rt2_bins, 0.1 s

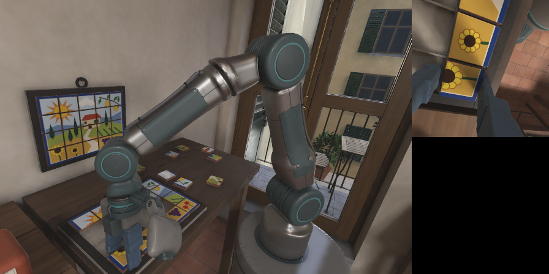R 308 373 891, -14 2 -99, -99 5 15, 61. Base. Camera 27 610 1332, 44 -83 -35, -86 -50 10

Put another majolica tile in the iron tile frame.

0 128 128 133 128 128 128 57 128 128 128
